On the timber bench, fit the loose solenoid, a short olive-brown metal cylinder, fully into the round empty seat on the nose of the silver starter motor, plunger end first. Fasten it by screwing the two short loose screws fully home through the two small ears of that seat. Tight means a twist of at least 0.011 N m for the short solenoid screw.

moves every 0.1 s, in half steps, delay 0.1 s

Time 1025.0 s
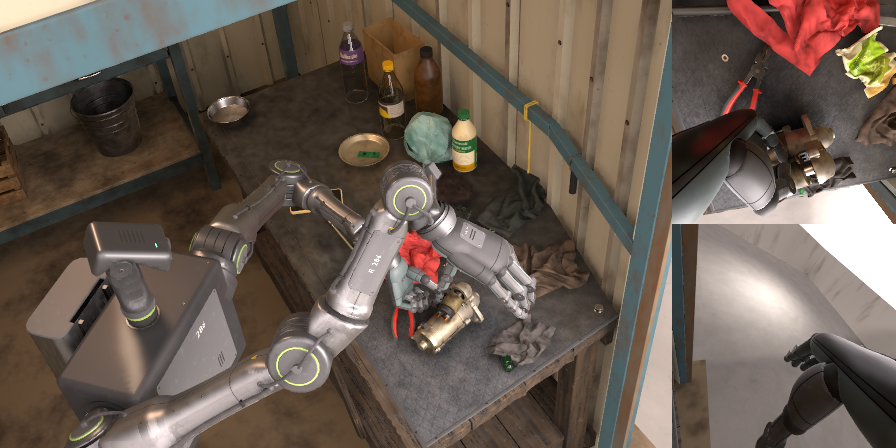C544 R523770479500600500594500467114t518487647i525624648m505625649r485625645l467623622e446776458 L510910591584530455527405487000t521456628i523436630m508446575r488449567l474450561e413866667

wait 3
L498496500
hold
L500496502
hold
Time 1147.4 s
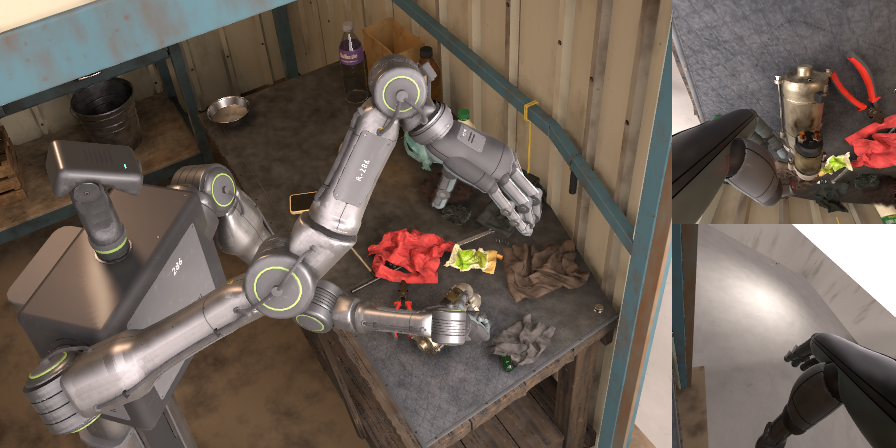C544 R524722479500600500594500467114t518487647i525624648m505625649r485625645l467623622e446729459 L526904583528518594487403522018t518469648i518419650m507448588r488452578l474453571e436878569

L486462512
L481476517
L481490519
L488506510
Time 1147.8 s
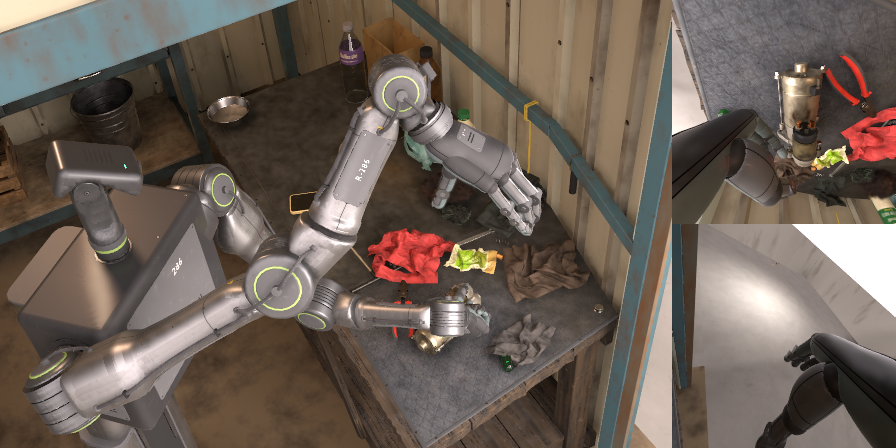C544 R523722479500600500594500467114t518487647i525624648m505625649r485625645l467623622e446729459 L524898585528518594487403523018t518469648i518419650m507448588r488452578l474453571e435878571

L496516501
L503518490
L508516487i500499500
L506516487i499495500
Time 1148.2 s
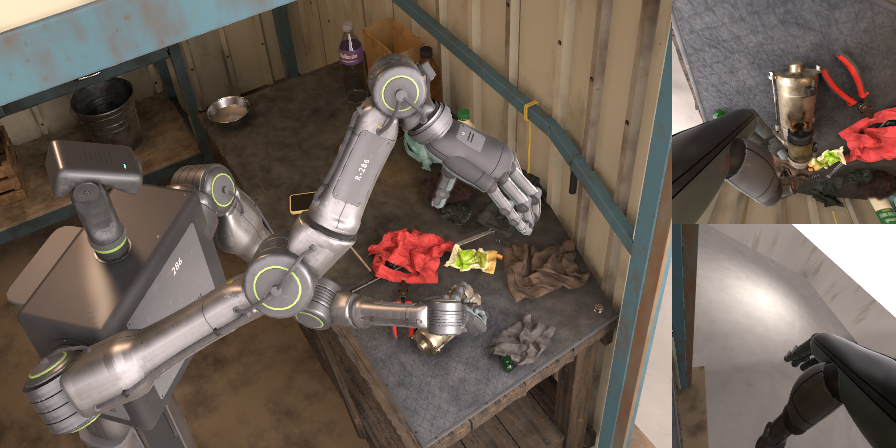C544 R523722479500600500594500467114t518487647i525624648m505625649r485625645l467623622e446729459 L524901586528518594487403522015t518469648i519425649m507448588r488452578l474453571e435878571

L503518492i499493501
L496520501i499493501
L491520509
L486518512
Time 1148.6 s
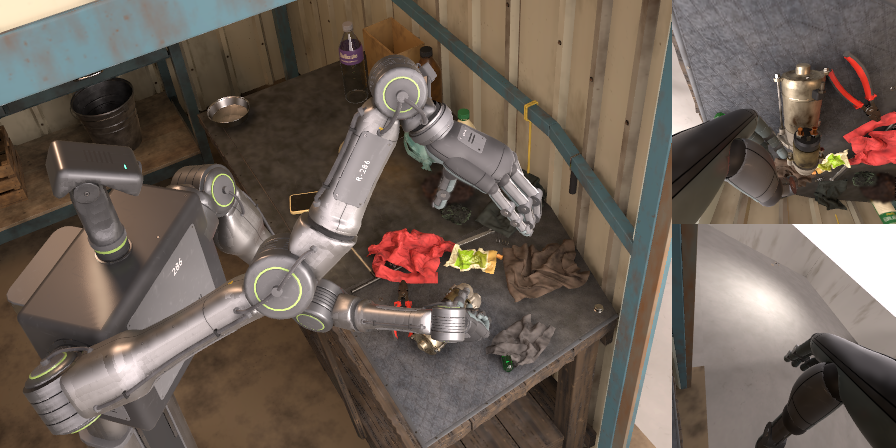C544 R524722479500600500594500467114t518487647i525624648m505625649r485625645l467623622e446729459 L525904585528518594487403522018t518469648i518418649m507448588r488452578l474453571e434878570

L486514510i500501500
L493510503i500502500
L501504492
L511492483
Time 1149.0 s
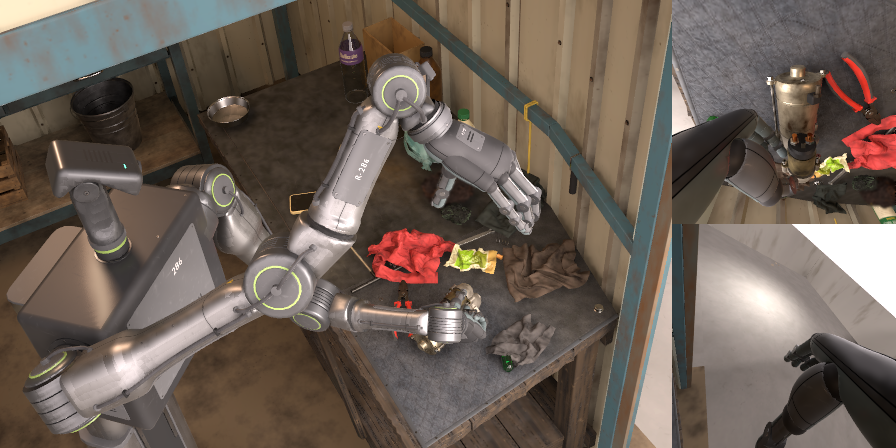C544 R523722479500600500594500467114t518487647i525624648m505625649r485625645l467623622e446729459 L523907586528518594487403522018t518469648i518418650m507448588r488452578l474453571e433879571

L515476478
L513464482
L508456489
L496456501
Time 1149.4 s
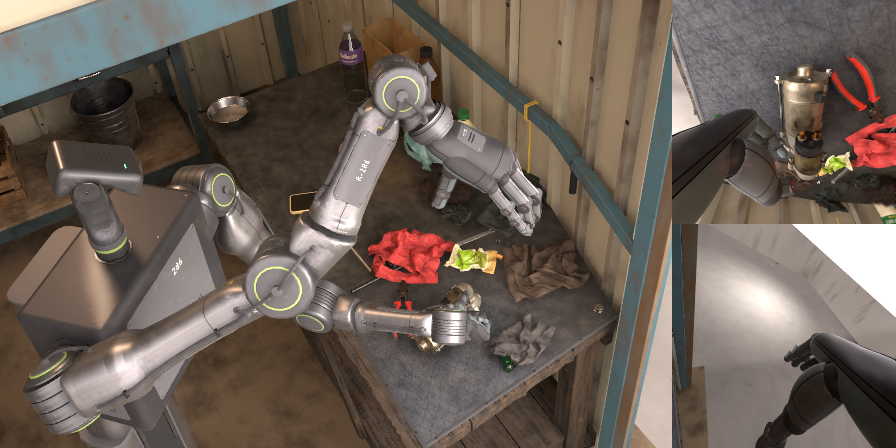C544 R524722479500600500594500467114t518487647i525624648m505625649r485625645l467623622e446729459 L526904583528518594487403522018t518469648i518418650m507448588r488452578l474453571e436878569

L486460512
L481476517
L481492519
L488508510
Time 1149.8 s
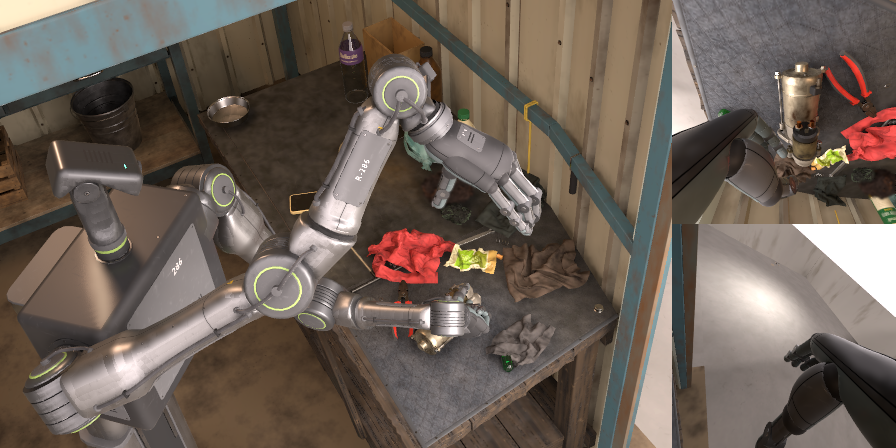C544 R523722479500600500594500467114t518487647i525624648m505625649r485625645l467623622e446729459 L524898585528518594487403523018t518469648i518418650m507448588r488452578l474453571e435878572

L496516501
L505518491
L508516487
L506516489
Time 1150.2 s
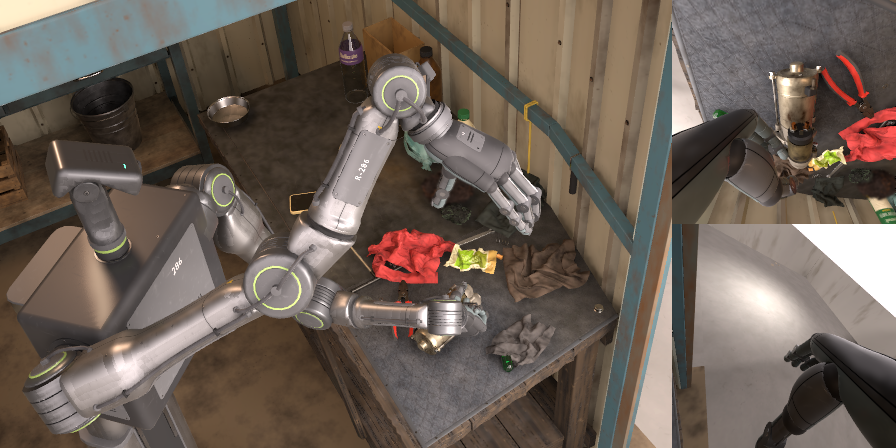C544 R523722479500600500594500467114t518487647i525624648m505625649r485625645l467623622e446729459 L524901586528518594487403522015t518469648i519425649m507448588r488452578l474453571e435878571

L501518494i499493501
L496520501
L489520506i499495500
L486518510
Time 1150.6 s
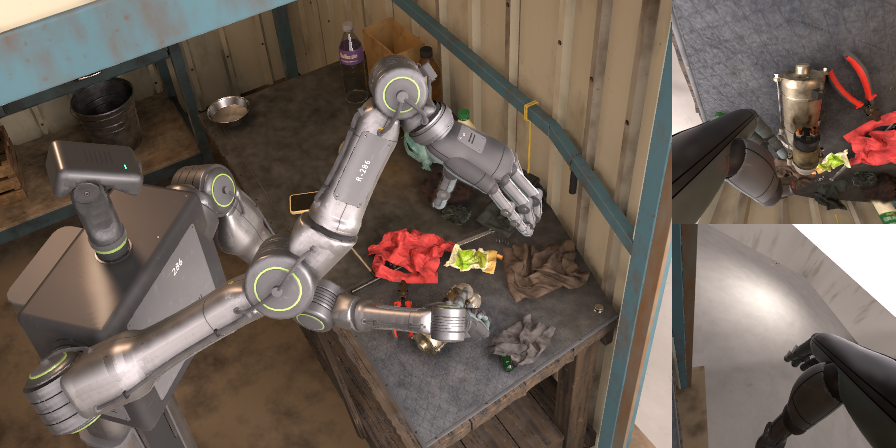C544 R524722479500600500594500467114t518487647i525624648m505625649r485625645l467623622e446729459 L525904585528518594487403522018t518469648i518418649m507448588r488452578l474453571e434878570

L486514510i500499500
L493510503i500502500
L503504494
L511492483
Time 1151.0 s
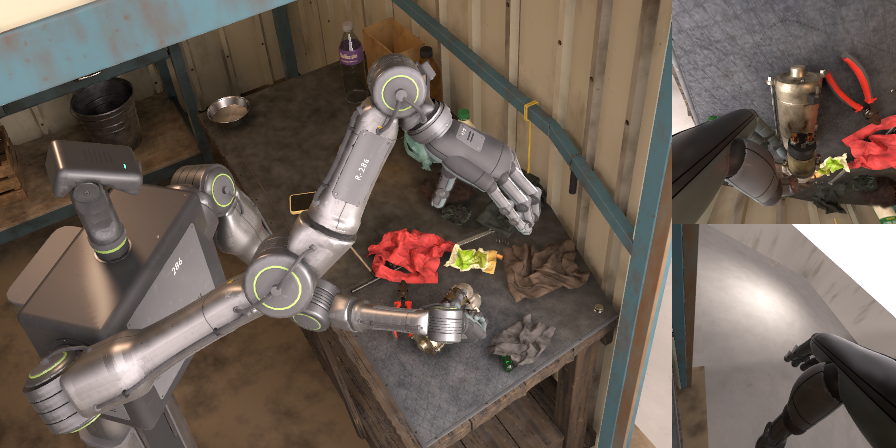C544 R523722479500600500594500467114t518487647i525624648m505625649r485625645l467623622e446729459 L523907586528518594487403522018t518469648i518418649m507448588r488452578l474453571e433879571

L515478480
L513464482i500501500
L508454489
L496454501
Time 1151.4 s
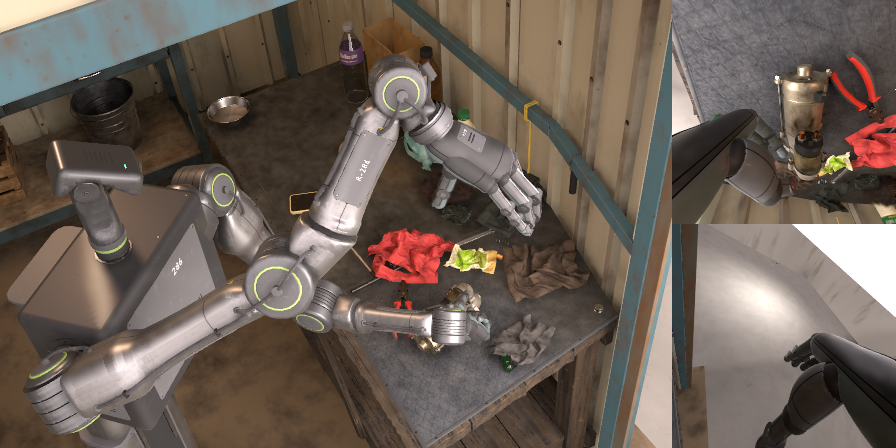C544 R524722479500600500594500467114t518487647i525624648m505625649r485625645l467623622e446729459 L526904583528518594487403522018t518469648i518419649m507448588r488452578l474453571e436878569

L486460512
L481476517
L481492517
L488508510
